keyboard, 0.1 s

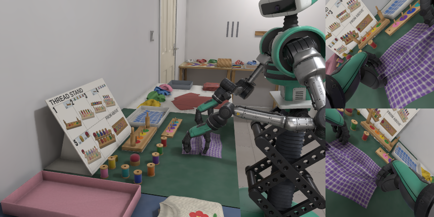R 204 450 1162, 0 100 -4, -100 0 8, 0, tips 16 41 123, 21 56 125, 4 56 125, -12 52 122, -28 54 109. L 147 480 972, -2 100 5, 93 4 -36, 50, tips 15 -14 125, 21 -79 125, 4 -79 125, -12 -79 122, -28 -82 110. Base. Camera 496, 0 30 95, 100 -1 0

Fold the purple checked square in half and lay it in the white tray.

L> x15
